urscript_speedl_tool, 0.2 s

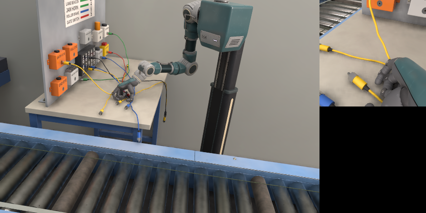R -138 637 1351, -2 84 -55, -100 2 6, 21, tips 17 23 107, 16 74 107, 6 44 74, -10 40 66, -21 39 59. Base. Camera 1486, 4 43 90, 100 -9 0

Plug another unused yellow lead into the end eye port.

speedl(in_tool([0.002, 0.002, -0.001, 0.00, 0.00, 0.00]), a=5)
rq_move(203)
set_thumb([0.000, 0.000, 0.000])
set_index([0.005, -0.041, 0.006])
set_middle([0.000, 0.000, 0.000])
set_ring([0.000, 0.000, 0.000])
set_little([0.000, 0.000, 0.000])
set_base([0.000, 0.000, 0.00])
